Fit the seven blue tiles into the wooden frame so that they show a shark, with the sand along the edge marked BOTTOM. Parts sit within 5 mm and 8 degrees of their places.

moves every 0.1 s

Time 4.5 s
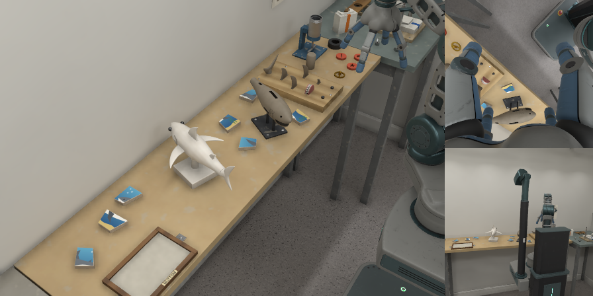C542 R612696569500600500442500419160t500407658i593500658m500593658r407500658e646654510

hold
R500497500
R500491500e500491500
R500483500e500482500
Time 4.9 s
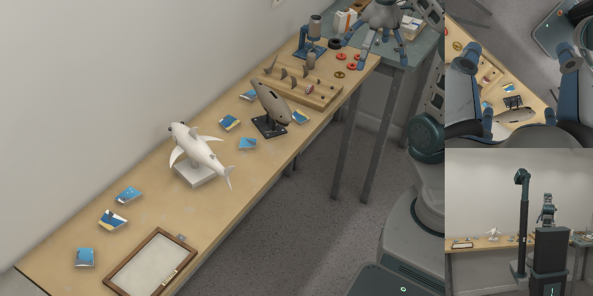C542 R612693569500600500442500419160t500407658i593500658m500593658r407500658e646653510

R500476500e500477500
R500472500e499478501
R500474500e499478501
R500479500e500478500
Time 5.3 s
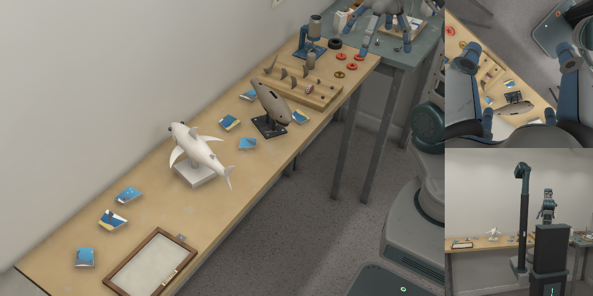C542 R612683569500600500442500419160t500407658i593500658m500593658r407500658e645644510

R500480500e500478500
R500480500e501478499
R500485500e502479498
R500493500e501487498
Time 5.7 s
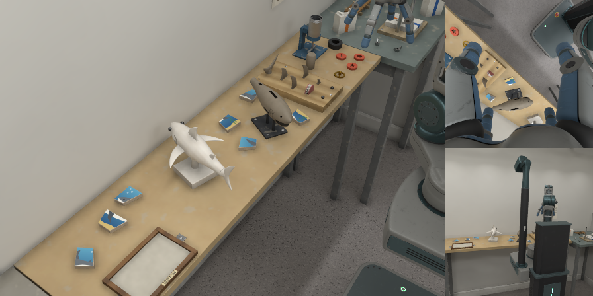C542 R612675569500600500442500419160t500407658i593500658m500593658r407500658e646634510

Re500496499
hold
hold
hold
hold
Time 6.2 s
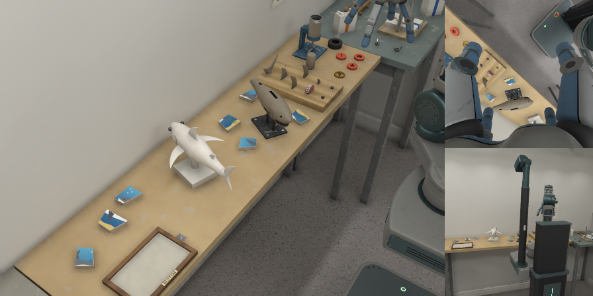C542 R612675569500600500442500419160t500407658i593500658m500593658r407500658e646633510

B501500505
B502500515
B504500527
B506500538
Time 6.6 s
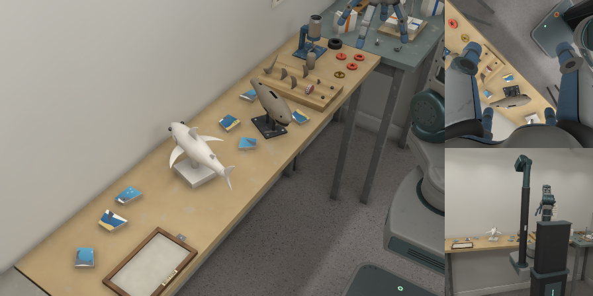C542 R605675567500600500446500416160t500407658i593500658m500593658r407500658e643633510

R499500500 B508500547
B509500555
R499500499 B510501562
B511501569
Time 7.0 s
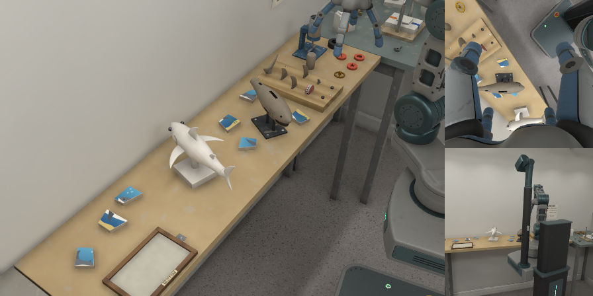C542 R584675558500600500462500408160t500407658i593500658m500593658r407500658e632633508

B512501573
B512501576
B512501578
B513501580
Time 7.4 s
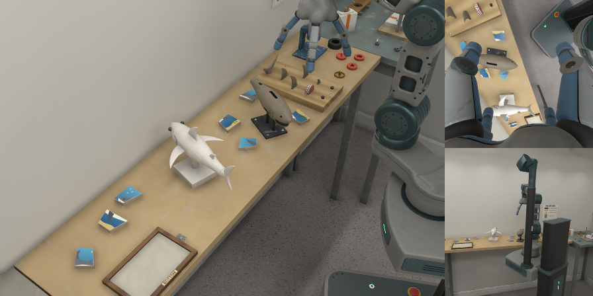C542 R558675540500600500484500401160t500407658i593500658m500593658r407500658e617633503

B513501579
B512501576
B511501571
B511501565
